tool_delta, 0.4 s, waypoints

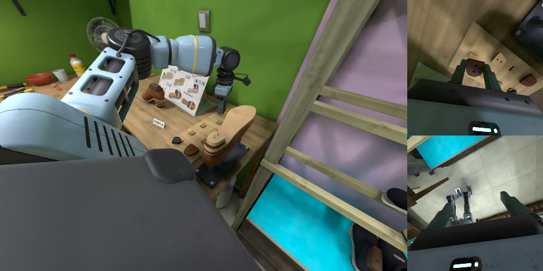R 368 115 -189, 0 100 0, 58 0 -82, 110. L 86 331 548, 0 100 1, -39 1 -92, 39. Base. Head 55 42. Camera 426, 0 67 74, 100 0 0

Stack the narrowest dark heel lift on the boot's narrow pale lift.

R500500500 L519559407500500440489 B500500500 E499500
